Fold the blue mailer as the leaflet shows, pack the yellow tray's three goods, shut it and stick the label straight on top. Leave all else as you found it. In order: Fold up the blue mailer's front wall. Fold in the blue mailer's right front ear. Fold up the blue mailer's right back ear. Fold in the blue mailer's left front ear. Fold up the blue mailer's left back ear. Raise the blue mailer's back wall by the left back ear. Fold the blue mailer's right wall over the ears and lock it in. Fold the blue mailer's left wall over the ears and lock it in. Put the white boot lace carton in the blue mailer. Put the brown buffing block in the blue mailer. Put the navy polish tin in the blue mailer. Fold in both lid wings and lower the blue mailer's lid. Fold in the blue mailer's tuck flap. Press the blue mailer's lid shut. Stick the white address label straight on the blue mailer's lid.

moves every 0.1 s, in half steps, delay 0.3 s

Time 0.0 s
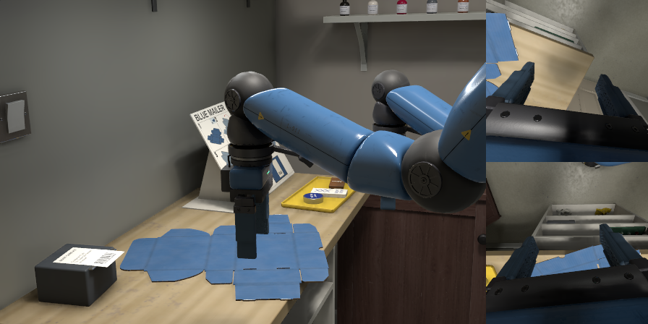C514 R571598555500600500478500403094e615562492 L500588477500600500478500403094e555545421

hold
B500498500
B501494501
B501488502
B502481503
B503475504
B503469504
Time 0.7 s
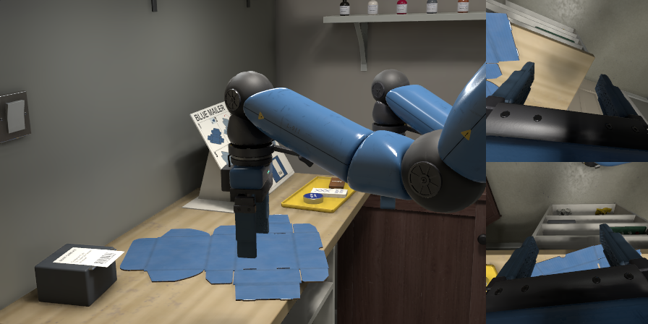C514 R571597557500600500478500402094e615562495 L500588478500600500478500402094e556545424

B503464505
L501500503 B504460506
B505456507
B505452507
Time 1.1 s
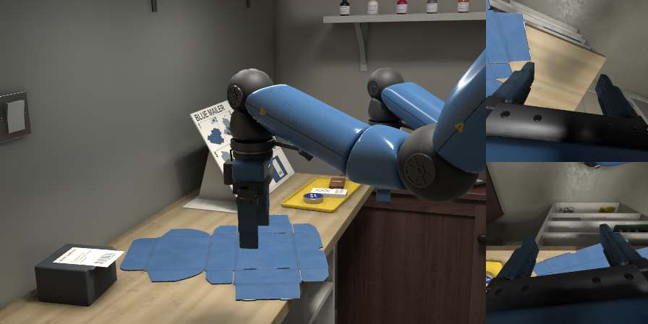C514 R571598569500600500479500402094e616562508 L501588490500600500479500402094e557545436

B506449508
B506446509
B506444509
B506442509
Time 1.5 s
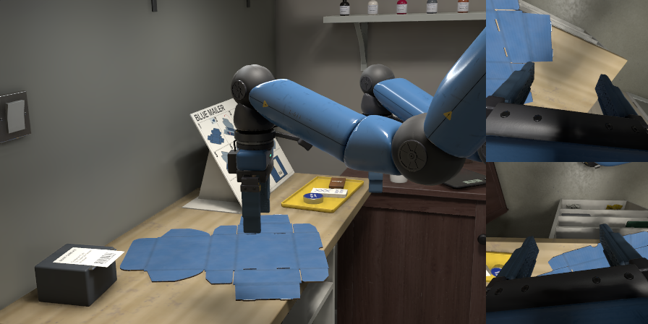C514 R570598592500600500482500402094e617562528 L502588511500600500482500402094e560545456

B506441509
B506440509
B506441509
B507442508
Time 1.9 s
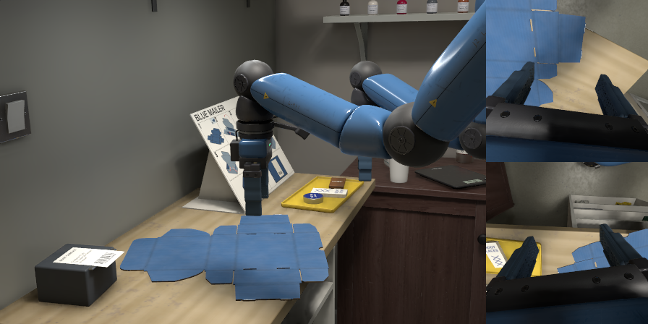C514 R569598614500600500484500401094e617562554 L503588531500600500484500401094e562545479

B506444508
B506446508
B505449508
B505452508
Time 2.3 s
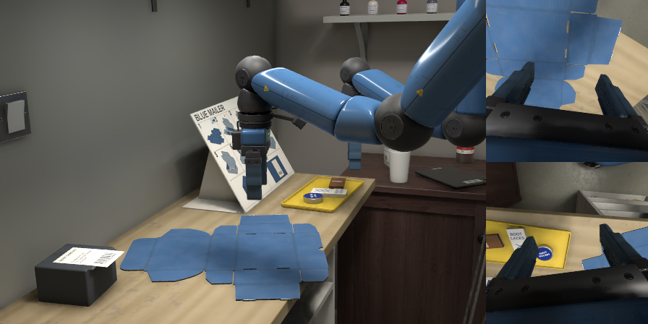C514 R567598641500600500487500401094e616562580 L503588557500600500487500401094e564545504

B505456507
B504460506
B503465505
B503471505
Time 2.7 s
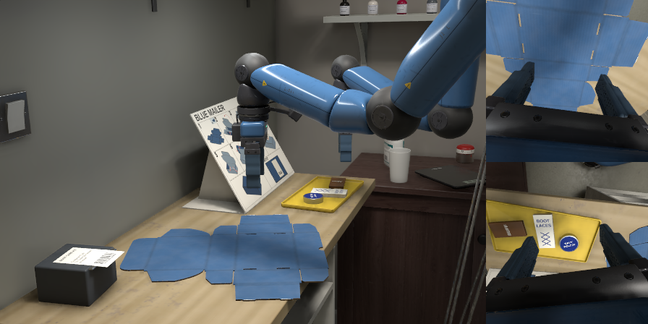C514 R565598658500600500489500401094e615562601 L503588573500600500489500401094e564545524

B503476504
B502482503
B501488501
B501494500
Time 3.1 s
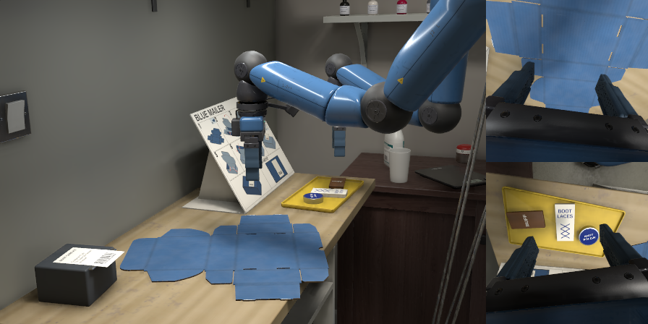C514 R563598671500600500491500400094e615562614 L502588585500600500491500400094e565545536

hold
hold
hold
hold
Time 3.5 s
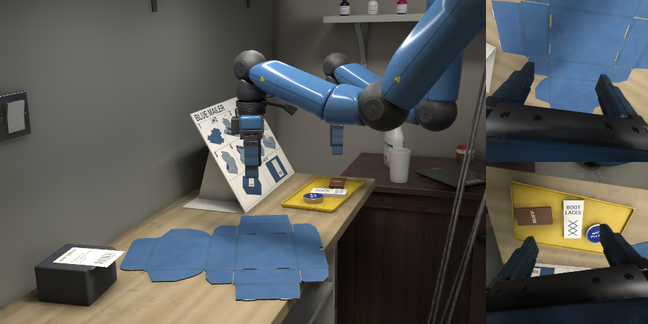C514 R563598674500600500491500400094e614562618 L502588587500600500491500400094e565545540

hold
R498502495500496500500 L500502500500504500500
R486508456500480500500 L494514490502518501500
R472516414502462501500 L488528480504534505500
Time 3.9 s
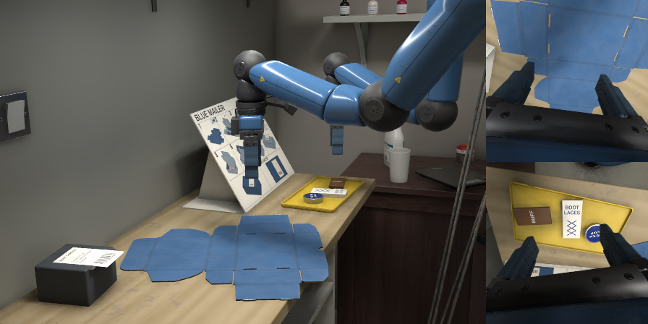C514 R563598674500600500491500400094e614562617 L502588587500600500490500400094e565545539

R466520395504454502500 L487534474506542506500
R466520392501452503500 L486534472504544505500
R467520393501452503500 L487534474504544505500
R466520395501454503500 L485536478504542505500
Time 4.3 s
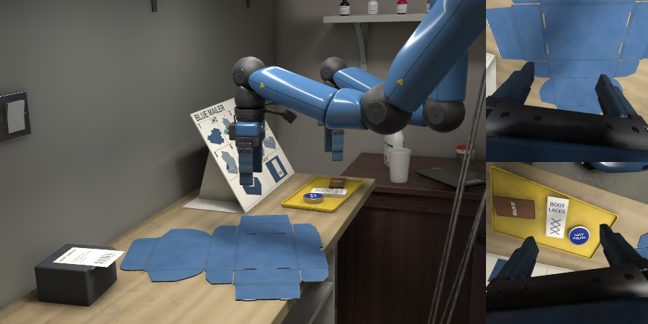C514 R556602656499600502519502402094e620562612 L500594583498600503465502406094e566547536

R465522397499454502500 L486536479504542505500
R465522397499452502500 L485534478506544506500
R465520394501452503500 L486534476506544506500
R465520394501452503500 L487534474504542505500
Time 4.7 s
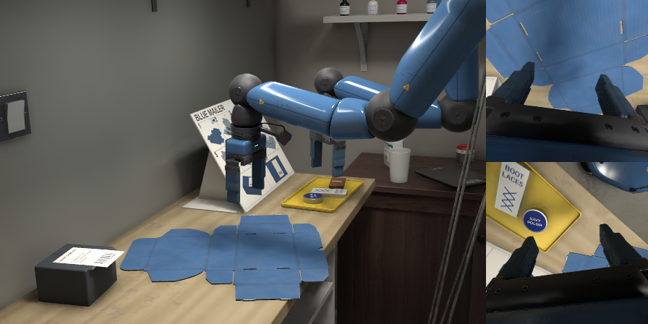C514 R549606633498600502553503415094e626562612 L496602578496600508436504423094e567549532

R465520394499452502500 L486534476504542505500
R465520394499452502500 L486534476504544505500
R465520394501452503500 L488536480504544505500
R465522394501454503500 L489538483504542505500
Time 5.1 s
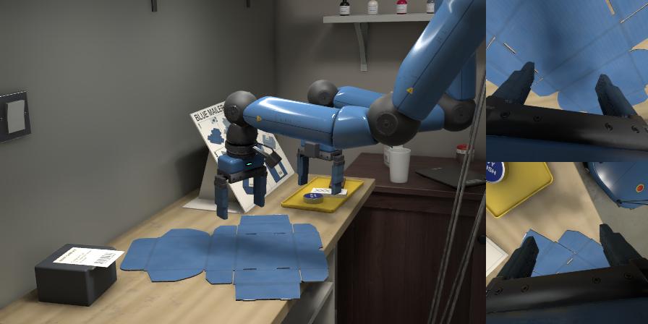C514 R542610613496600502577504436094e623562615 L493609573496599513417504445094e566550529

R465524397499454502500 L492540486504542505500
R467530402499452502500 L496540491506544506500
R477546433500452500500 L497536496506544506500
R491558467502456501500 L500530500504540505500
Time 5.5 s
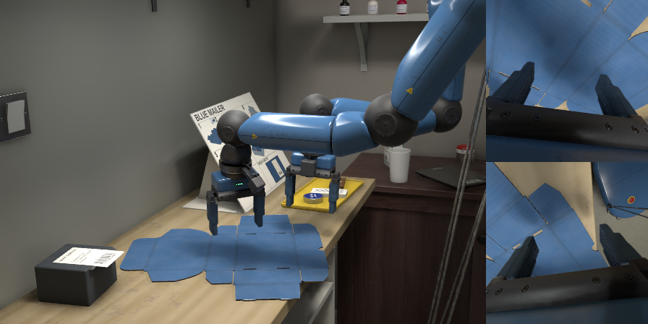C514 R533616587494600501596506471094e613562613 L491619569498598518402502480094e564549527

R497540489499472502500 L500516500503524504500
hold
L502498501500500500500
hold
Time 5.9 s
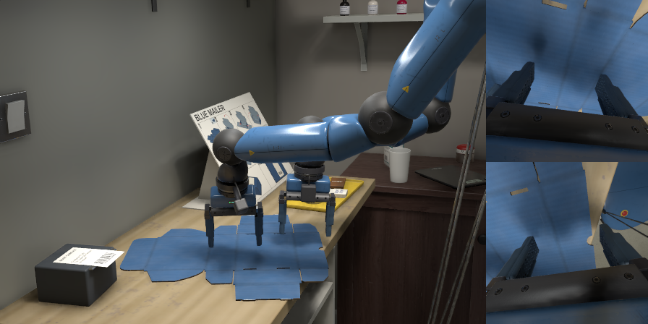C514 R530625580493600501600507497094e608562611 L491624569500598521400500503094e562548526

R500502500 L500504500
R498516499 L501522498
R499528497 L504540497
R499526497 L502546501
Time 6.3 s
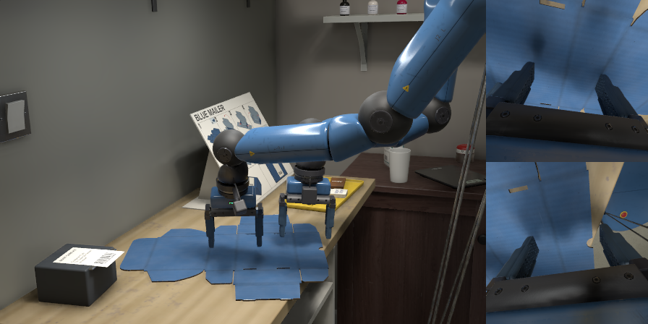C514 R530626580493600500600507497094e608562611 L491625569500598521400500503094e562548526

R496518500 L503542504
R481510501 L508540502500502500500
R465506501 L513540501500504500500
R462502502 L515540501
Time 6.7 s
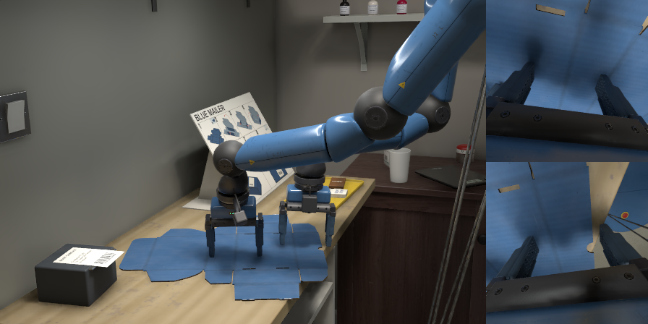C514 R531630580493600500600507497094e607561610 L491630569500598521400500503094e559545528

R474496502500500500500
R481492501500500500500
R479486500500500500500
R478486502499500493500
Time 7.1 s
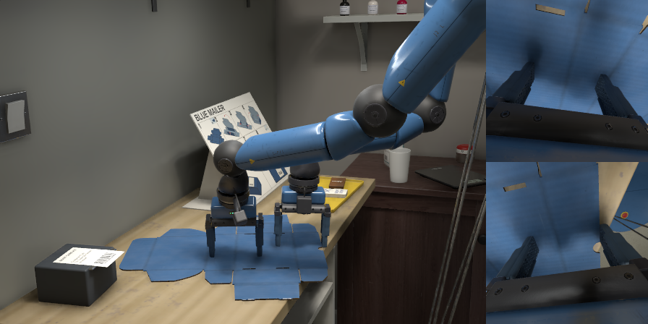C514 R528630580496600500600504497094e603561609 L491630569500598520400500503094e559546528

R477486501499500486500
R474484502499500481500
R474484502500500479500
R491486500499500497500
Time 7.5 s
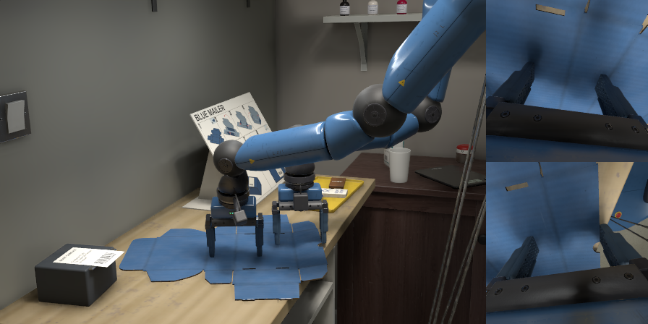C514 R528628580507600500600493497094e598560608 L491630569500598520400500503094e559545528

R508492502500500521500
R518514510500500530500
R513532518499500531500
R491518520500500530500
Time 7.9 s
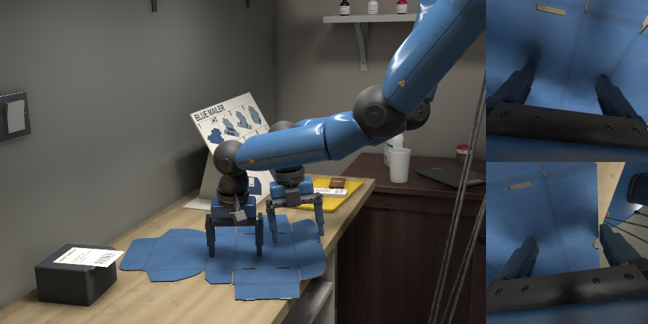C514 R528626580504600500600496497094e598560607 L491630569500598520400500503094e559546528

R473494520500500530500
R473474520500500534500
R480460521502500538500
R475452516502500538500
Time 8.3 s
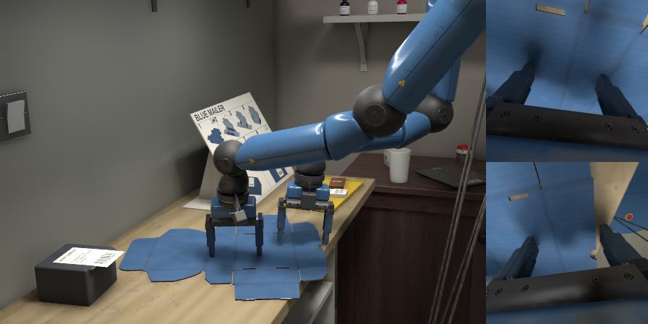C514 R528628584484599500599516497094e611562612 L491630569500598520400500503094e559546528

R468452512502500533500
R455458507501500523500
R445468504
R435488503502500496500
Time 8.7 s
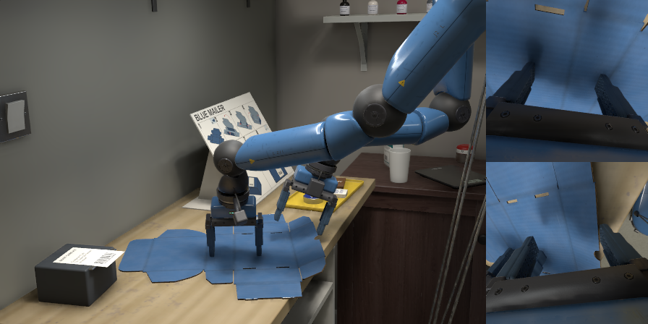C514 R526619586459591501591541497094e622562617 L491630569500598521400499502092e559545528

R433506502501500485500
R436518501500500475500 L513538498
R438526500501502473500 L511536497500502500500
R446530502500502484500
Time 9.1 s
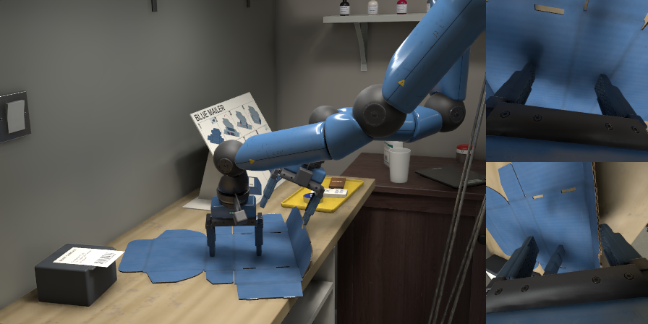C514 R515615587462592501592538498094e612562613 L491630569500598521400500503092e559546528

R455532503500500496500
R467534502
R476534503
R483536502
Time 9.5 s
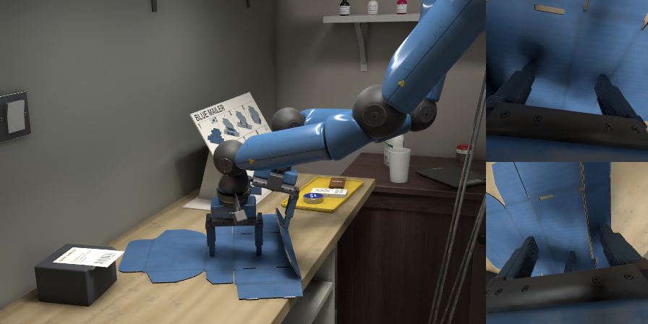C514 R504620587474597500597526497094e596560609 L491630569500598521400500503092e559546528

R485538503502500501500
R490522501502502496500
R499500502502502492500
R517478502501500487500
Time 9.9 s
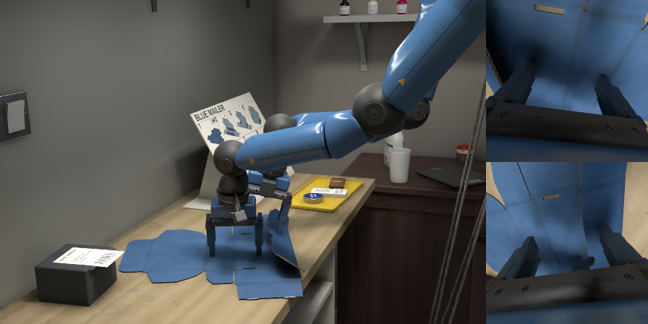C514 R503622587476597500597524498094e592559608 L491630569500598521400500503092e558545528

R537460504501500482472 L511536497
R559454517501500487500
R576460532
R583478552
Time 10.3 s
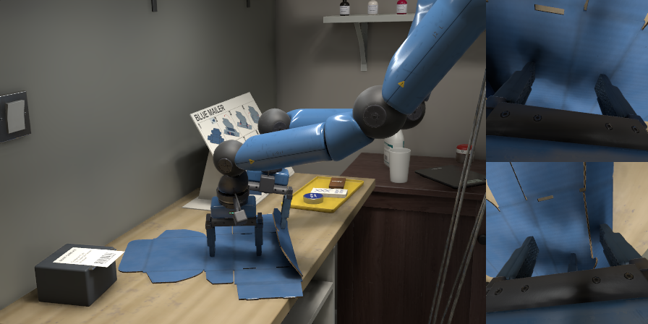C514 R508617587487599500599513497094e592559608 L491630569500598521400500503092e559546528

R582492568
R579500573500500496500
R577504572
R574514568502500496500
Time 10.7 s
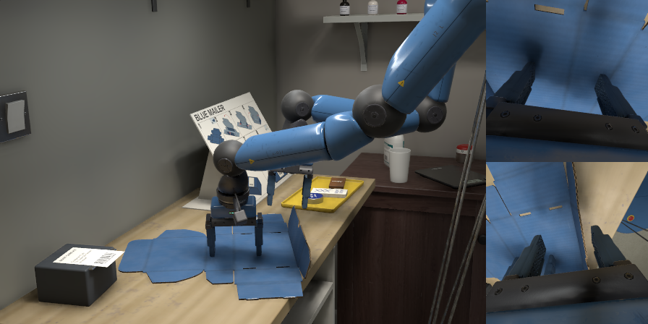C514 R526611598488599500599512497066e610562613 L491630569500598521400500503092e559546528

R567530562
R536566538
R507588513
R495562502
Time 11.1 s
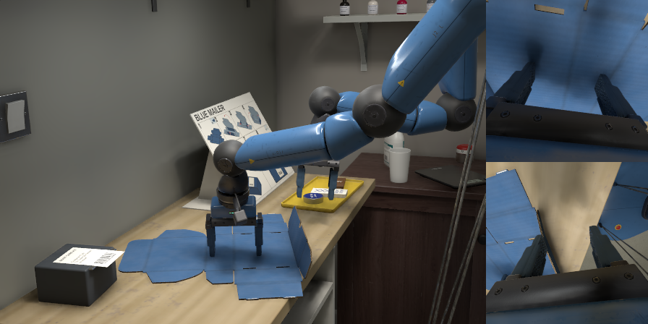C514 R543614612490599500599510498066e628562615 L491630569500598521400500503092e559546528

R496522500
R496504500
hold
hold
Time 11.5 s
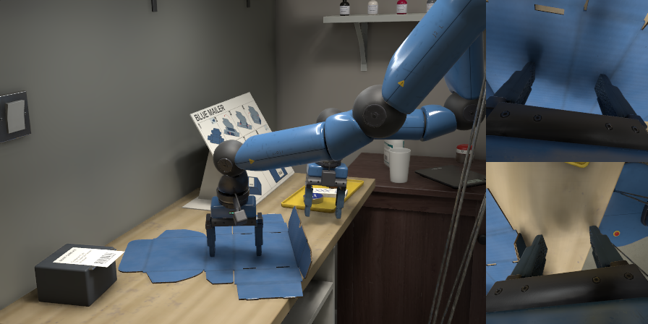C514 R545626614490600500600510498066e630561615 L491630569500598520400500503092e559546528

hold
R493502501
R488504500
hold
hold
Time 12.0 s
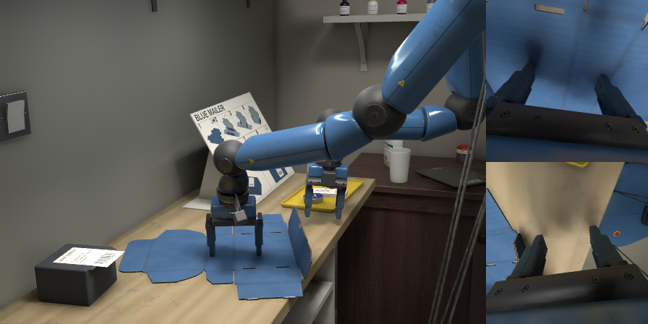C514 R545626614490600500599510498066e629562615 L491630569500598520400500503092e559546528

R496502500
hold
R493502501499500497500
R450498509499496497500
R398494515501492498500
R396492498501494498500
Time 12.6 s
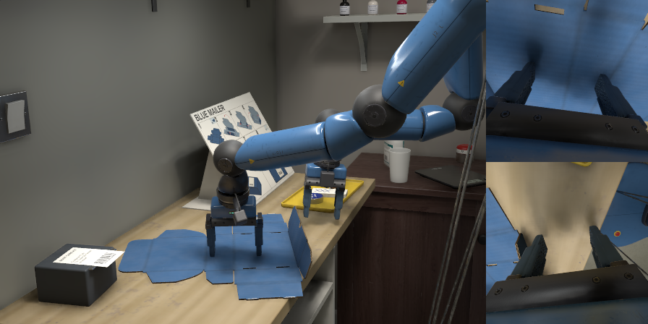C514 R544626614491600500600509497066e628562615 L491630569500598521400500503092e559546528

R428498474
R453494456495500497500
R471490450492500493468
R482492449490500490500
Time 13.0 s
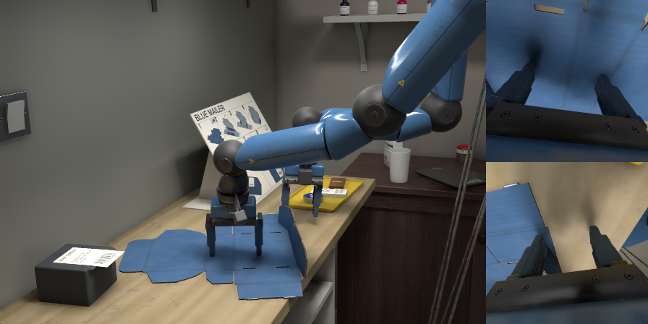C514 R526624613492600500600508502066e610562614 L491630569500598520400500503092e559546528

R493496451489498487500
R496500450489498492500
R496502450489500496500
R495504468492500498460
